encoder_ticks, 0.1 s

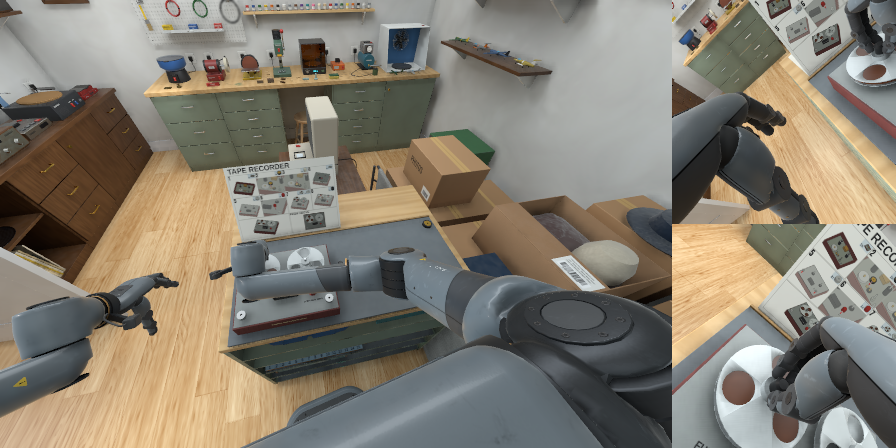R joints 45 13 -72 79 9 -74 84, 566 84 116, 0 0 -100, 100 -5 0, 14, tips 17 30 124, 25 61 125, 6 61 125, -13 40 67. L joints 48 98 -91 125 18 -24 78, 480 319 189, 0 0 -100, -98 20 0, 96, tips 17 13 122, 29 -106 123, 6 -107 125, -18 -107 121. Torso joints 831. Base. Head -19 49. Camera 124 -26 753, 62 -22 -75, -33 -94 0
2556,2193,1228,2950,2151,1206,2999,14,17,30,124,25,61,125,6,61,125,-13,40,67,2589,3168,1013,3471,2250,1774,2936,96,17,13,122,29,-106,123,6,-107,125,-18,-107,121,831,0,0,2048,1826,2601

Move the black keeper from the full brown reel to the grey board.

2556,2193,1228,2950,2151,1206,2999,0,16,30,124,25,58,125,6,55,125,-13,40,67,2589,3168,1013,3471,2250,1774,2936,96,17,13,122,29,-106,123,6,-107,125,-18,-107,121,831,0,0,2048,1827,2602
